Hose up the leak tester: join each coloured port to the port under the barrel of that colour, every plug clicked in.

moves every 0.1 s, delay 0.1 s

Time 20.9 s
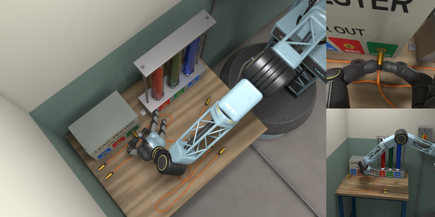C574 R472848323450570551571500570007t500482658i530626656m500512661r470627655e575725343

R494500507
R494500507500500500500
hold
R494500508i500502498
Ri500505495
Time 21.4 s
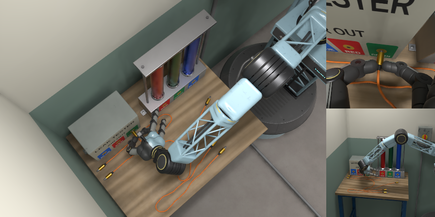C574 R472848324450570551571500570007t500482658i530626656m500512661r470627655e574725343

R495500507t500518489i500502498m500472480
R498501504t500506497i500501500m500489495
R501501499t500499500i500497503m500499500
R501501499m500501500
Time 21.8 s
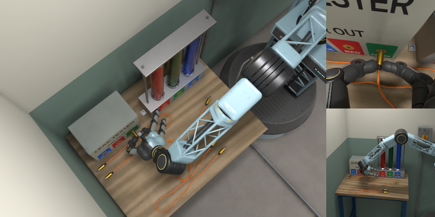C574 R472848324450570551571500570007t500482658i530627654m500512661r470627655e574725343

R500501499500501500500t500499500
R501503498500505500500t500498500m500502500
R504506494500509500500t500496500m500504500
R505508493500511500500m500505500
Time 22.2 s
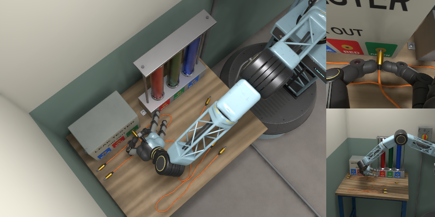C574 R473850322454570555576500565010t500480658i530626656m500514661r470627655e573729342

R504506494500511500500t500499500r500499501
R501504498500508500500m500502499
R500501501r500498502
Ri500499501
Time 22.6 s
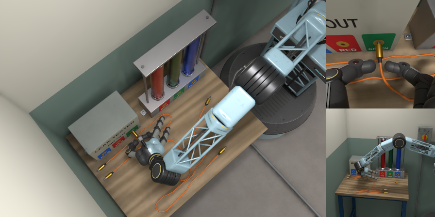C574 R474852321460570559583500556015t500479658i530626656m500518660r470626656e571735341

Rt500501500
Rt500503500m500498500
Rt500506500m500495500
R500500500
Rt500505500m500495500
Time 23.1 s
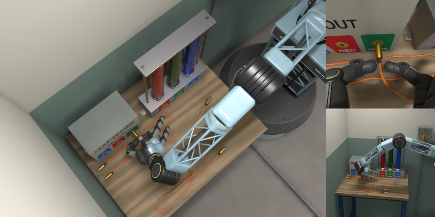C574 R474852321460570559583500556009t500482658i530625657m500515660r470625657e571735341

Rt500504500m500495500
Rt500504500m500495500
Rt500499500m500495500
Rt500499499m500494499
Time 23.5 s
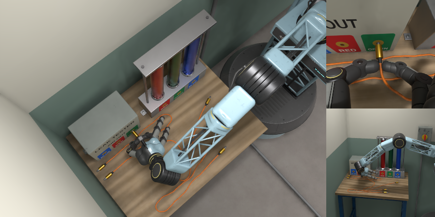C574 R474852321460570559583500556002t500486659i530625657m500511661r470625657e571735341

Rt500505497i500499501m500493496r500499501
Rt500512493i500496504m500484489r500495504
Rt500514492i500491508m500483488r500493506
Rt500511494i500491508m500485491r500493506
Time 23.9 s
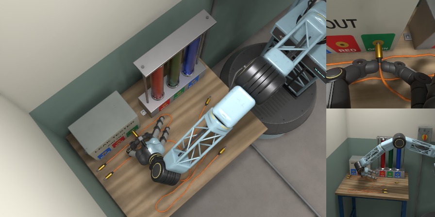C574 R474852321460570559583500556000t500486658i530619662m500509660r470620661e571735341

Rt500509495i500492506m500487492r500492506
Ri500494505r500492506
Rm500486492r500492506
Rt500508496m500488494r500492505
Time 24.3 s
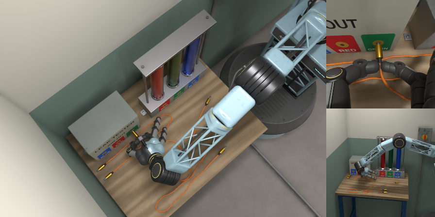C574 R474852321460570559583500556000t500486658i530611668m500509660r470612667e571735341

R499499500t500507497m500490495r500495503
R498499501t500504498i500502498m500494497r500499500
R497499503i500504497m500495497
R496499505m500494497r500504498
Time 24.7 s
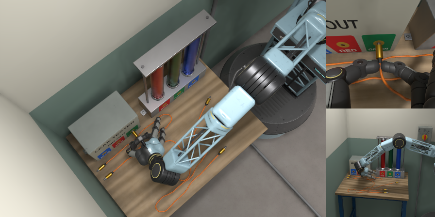C574 R473851321460570559583500556000t500486658i530613667m500509660r470608669e571735341

R496500507t500505498i500501499m500493497r500504498
R495500508t500505498i500501499m500492497r500503498
R494500509t500506497m500491496r500503497
R492500510i500499500r500504497
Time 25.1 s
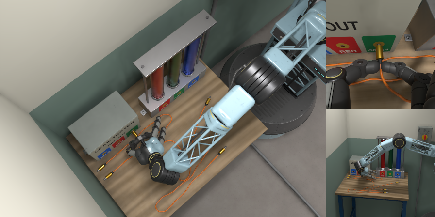C574 R473851321460570559583500557000t500487657i530615665m500510659r470612667e571734341

R491500512m500490495r500501499e498499503
R491500513t500507497m500489495
R491500514
R490500515t500507497m500488495
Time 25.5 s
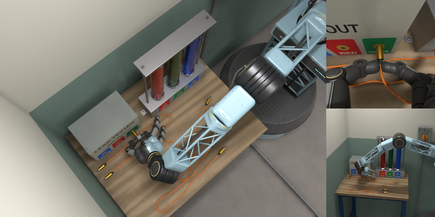C574 R472852323460570559582500557000t500487656i530613666m500510658r470613666e571734341

R490499515
R489499517t500508497i500499501m500486495r500499500
R488499519
R487498520t500509497i500498501m500485494r500499501
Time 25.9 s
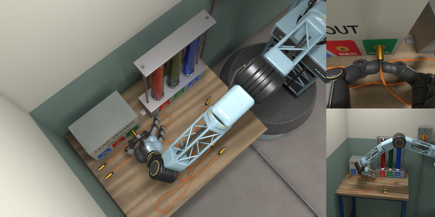C574 R472852323459570559582500557000t500487656i530613666m500510657r470612667e571734341

R485498522
R500499502500501500500i500498501m500483493r500499501 B500500500
Rt500510497i500499501r500498501
Rt500511495i500499501m500482491r500498501
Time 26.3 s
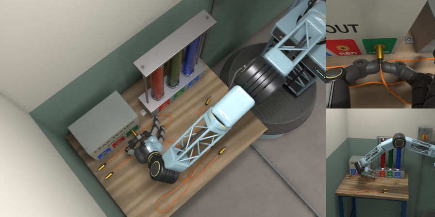C574 R472852323459570559582500557000t500487657i530610667m500509659r470611668e571734341

Rm500482490r500498501
R497499504t500512494i500498501m500481490
Ri500498501m500481489r500498501
R499499502t500513493m500480488
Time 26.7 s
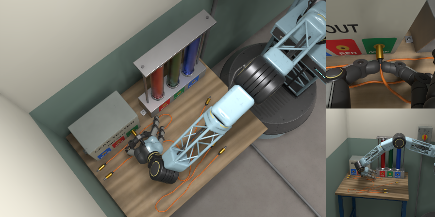C574 R472852322460570559582500557000t500487657i530608669m500510659r470608669e571735341

R501499500i500499501m500479488r500498501
R502499498i500498501m500479487
R503499497t500514492m500478487r500498501
Rt500513492i500497502m500480487r500497502
Rt500511494i500498502m500483490
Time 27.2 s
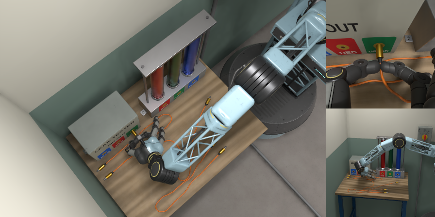C574 R473851322460570559583500556000t500487658i530606670m500508659r470606670e571734341

Rt500509495i500500501m500487492r500499501
Rt500507497i500502499m500490495r500503499
Rt500505498i500505497m500494497r500506497
Rt500504498i500506496m500495497r500506496
R501499499t500499498i500509493m500502498r500509494
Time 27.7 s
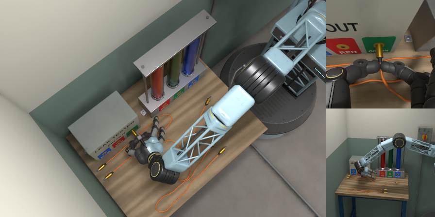C574 R473851322460570559583500556000t500487658i530608669m500508660r470609669e571734341

Rt500492499i500513490m500510499r500513490
R502498498t500490500i500513490m500512500r500513490
R504495497500501500500t500490500i500509493m500511500
R507489496500502499500t500494500i500504496m500506501
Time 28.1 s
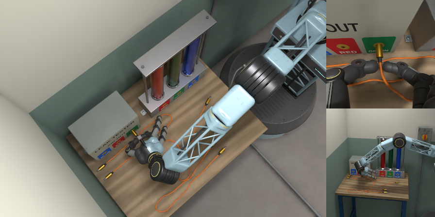C574 R474850321460570559583500556017t500479658i530623658m500519660r470624658e572734341

R514484496501504499500t500498500
R523478499502506500500i500501499
R532477506504507500500
R539479515505508500500e519476496
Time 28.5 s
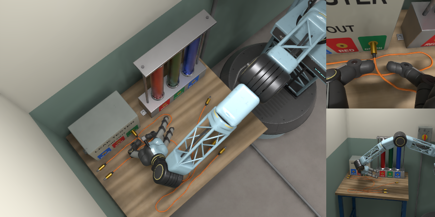C574 R481843320464569563586499551022t500476658i530624657m500522660r470625657e576727341

R544484520505509499500e519476497
R545488523506509499500e517478499
R544492526505509499500e514480501
R544496527504510498500e512482503
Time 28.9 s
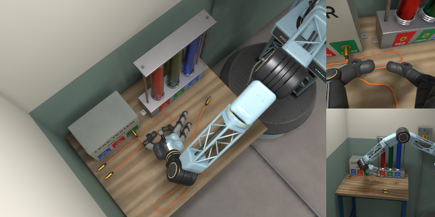C574 R499837330472565571591495540021t500477658i530625657m500522660r470625657e584716340

R545499527503511497500
R545502527502512497500
R544506527501513497500
R544509527500514496500
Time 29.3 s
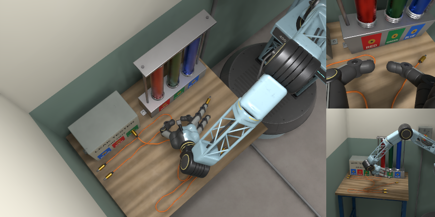C574 R518837341485563576596492526021t500477658i530625657m500522660r470625657e587709343

R543512527498515496500
R542515527497516496500e483491522
R539518525497517496500e472495530
R534521523497518497500e466501533
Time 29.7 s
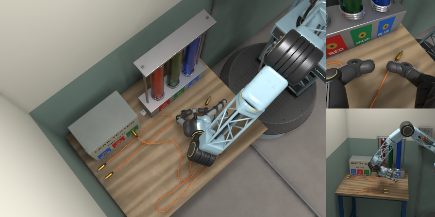C574 R539843354507566575599487502021t500477658i530625657m500522660r470625657e581705351

R527521518497518497500e465506532
R518519512498515498500e468510528
R510516507498512498500e473512522
R505512503499508498500e480511516
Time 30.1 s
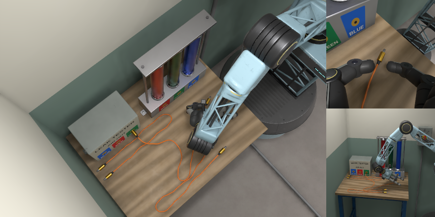C574 R548851359523567570597485482021t500477658i530625657m500522660r470625657e569708362

R501508502499505499500e486509510
R500504501e493504505
hold
hold
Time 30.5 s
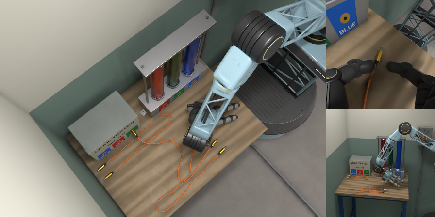C574 R548853359527568568596484478021t500477658i530625657m500522660r470625657e565710364

hold
R500500501
R500501503
R500501505
R500502506
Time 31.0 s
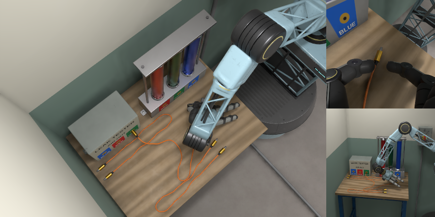C574 R548854360527568568596484478021t500477658i530625657m500522660r470625657e565710365

R501502505501500500500
R501502505
R501503504
R500503504
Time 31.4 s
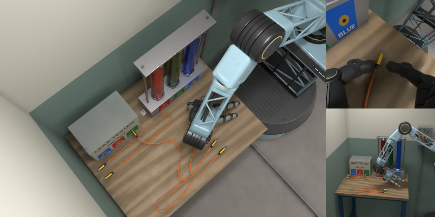C574 R549855362527567569596484478021t500477658i530625657m500522660r470625657e565711365

R500504504
R501504503
R501504503
R500505502
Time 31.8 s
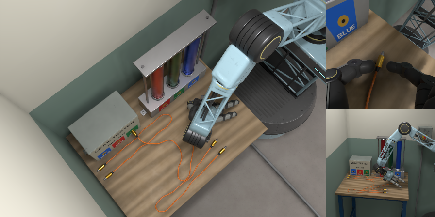C574 R549856364527567569596484478021t500477658i530625657m500522660r470625657e564711365

R500505502
R500505501
R501504501
R500504500
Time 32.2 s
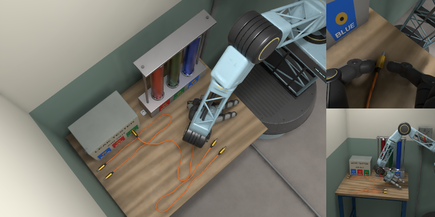C574 R549859365527567569596484478021t500477658i530625657m500522660r470625657e563713365

R500503500
R500502500
R500502500
R500502500
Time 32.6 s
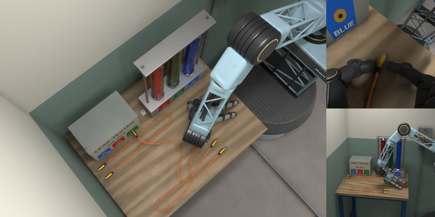C574 R549860365527567569596484478021t500477658i530625657m500522660r470625657e563714364

R500500500
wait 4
Rt500499500
Rt500501500m500498500
Rt500505500m500495500
R500501499m500495500
Rm500495500
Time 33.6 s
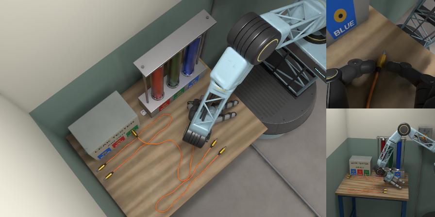C574 R549860365527567569596484478015t500480658i530625657m500518660r470625657e563714364

Rt500503500m500495500
Rt500503500m500495500
Rt500503500m500495500
Rt500502498i500499501m500494496
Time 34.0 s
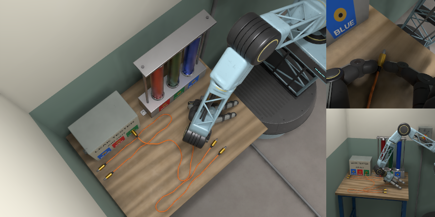C574 R549860364527567569596484478008t500482658i530625657m500514661r470625657e563714364

Rt500511493i500495505m500480487r500497503
Rt500518487i500493506m500469475r500493506
Rt500517489i500493506m500472480r500491508
Rt500516490i500492506m500473482r500492507
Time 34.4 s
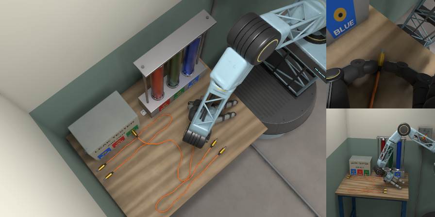C574 R549860364527567569596484478007t500483657i530619662m500514660r470619662e563714364

Rt500513493i500492506m500478487r500492506
Ri500508493r500507494
R500501501i500512490r500514487
Rr500517484
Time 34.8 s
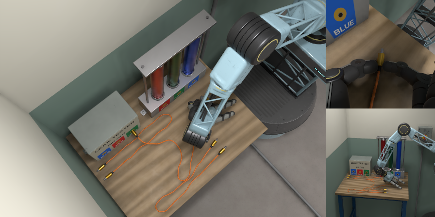C574 R549860364527567569596484478007t500483658i530621660m500513661r470622660e563714365

Rm500478486r500507493
Rr500499500
Rr500496504
Rr500495505
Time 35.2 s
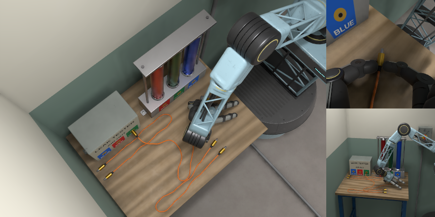C574 R549860364527567569596484478007t500483658i530626656m500513661r470627655e563714364

hold
hold
hold
R500491500500498500500
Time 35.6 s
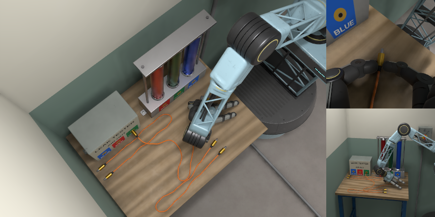C574 R549860364527567569596484478007t500483658i530626656m500513661r470624658e563714364

R500481500501496501500
R498471498502492501500
R496468497503488501500
R493472494504485502500
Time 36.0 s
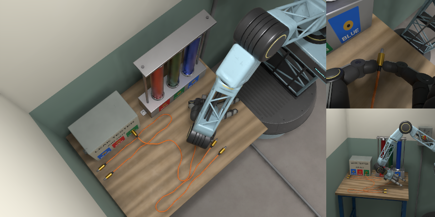C574 R547848364516566574599486491007t500483658i530626656m500513661r470623658e569706364

R492479494505483503500
R491487493505482503500
R490492493505482503500
R489495493504483503500
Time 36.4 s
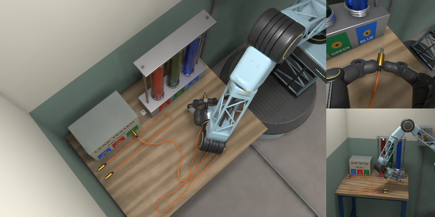C574 R543842361496561579599490513007t500483658i530626656m500513661r470623658e576702359

R490498493502482503500
R489500494500482504500
R490502495499482503500
R489505494497482502500
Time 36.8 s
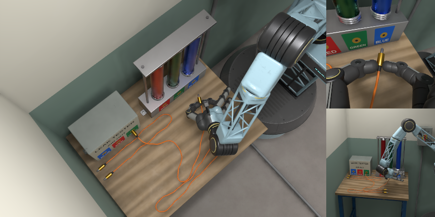C574 R538843358471560574591494541007t500483658i530626655m500513661r470623658e582700356

R489507495496482502500
R487509498495482501500
R486510501495483500500
R485510506496485500500
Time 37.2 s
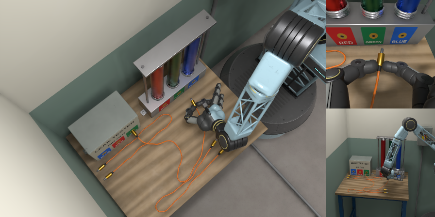C574 R532846357455564563580497560007t500483658i530626655m500513661r470623658e584697356

R485509510497488501500
R487507511498492501500
R491505510499496500500
R495502506499498500500
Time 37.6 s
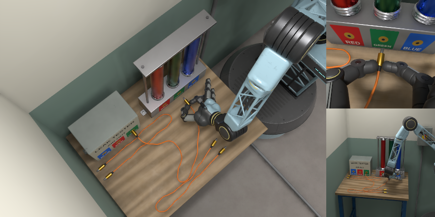C574 R526849361447565554571500570007t500483658i530626655m500513661r470623658e584696358

R499501502
hold
hold
hold
R499499502499500499500
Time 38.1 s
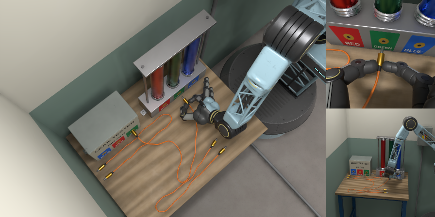C574 R526850362447565554571500571007t500483658i530626655m500513661r470623658e584696358

R497498504498500498500
R497498505498500498500
R497499504498499498500
R497499504
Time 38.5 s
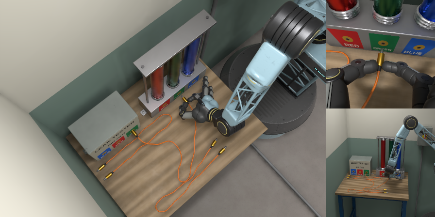C574 R525849363448568552571500571007t500483658i530626655m500513661r470623658e583694361

R497498505499500499500
R497499504499500499500
R497500503
R497500504
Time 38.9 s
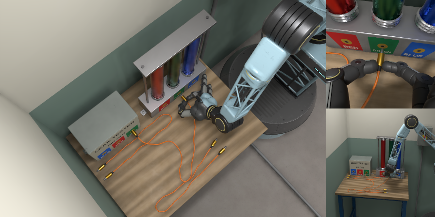C574 R524849365449569551570500571007t500483658i530626655m500513661r470623658e582693363

R497500504
R497499503
R498500503
R498500503
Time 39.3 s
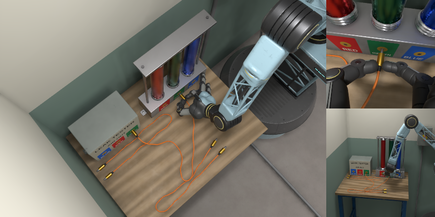C574 R523849366449569551570500571007t500483658i530626655m500513661r470623658e582693364

R497500504
R496500505
R496500506
R495500507
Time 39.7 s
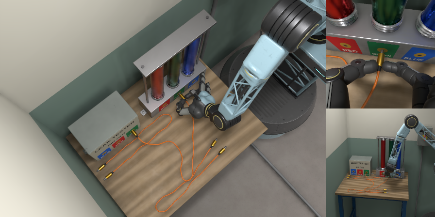C574 R522849366449569550570500571007t500483658i530627655m500513661r470623658e582693364

R495500508i500499500r500501499
Ri500499500
hold
R496500505i500499501
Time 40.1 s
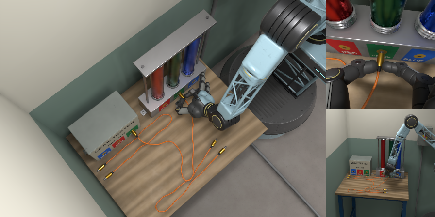C574 R522849367449569552572500570007t500483658i530626654m500513660r470624657e581693364

Ri500499502
Ri500495505
hold
hold
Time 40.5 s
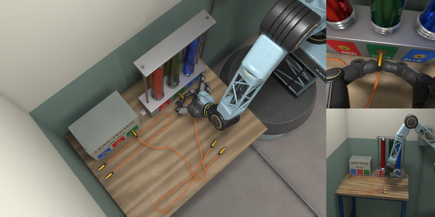C574 R522849367450569552572500570007t500483658i530627655m500513660r470624657e581693364

hold
R498501503t500510494i500500501m500483490
R499501501t500503498m500494497
R499501501t500499500m500501500
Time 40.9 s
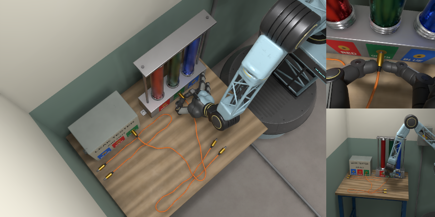C574 R522849367450569552572500570007t500482658i530627655m500513660r470624657e581693364

R500501500499498499500
R501503499499503499500t500498500i500499501
R503505497499508500500m500502500
R505507494500510500500t500496500m500504500
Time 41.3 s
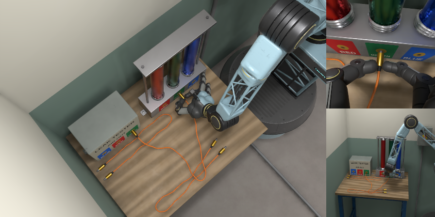C574 R522850367453570554576500565009t500481658i530626655m500514660r470624657e580695364

R505507494500510500500t500496500
R503504497500507500500t500498500m500503500
Rt500501500i500499501
R500500500
